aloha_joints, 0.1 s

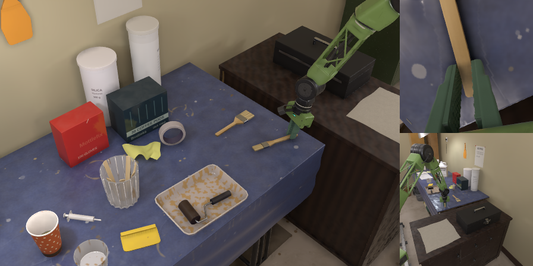R joints 0 45 111 27 17 -64, 850 31 743, 16 13 -98, 63 -77 0, 14. Torso joints 539. Base. Camera 887 1409 1974, 17 -72 -67, -97 -24 0
[0.000, 0.778, 1.934, 0.468, 0.295, -1.125, 0.14, 0.539, 0.000, 0.000, 0.000]

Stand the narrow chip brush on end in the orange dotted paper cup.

[0.000, 0.757, 1.928, 0.434, 0.318, -1.088, 0.00, 0.539, 0.000, 0.000, 0.000]
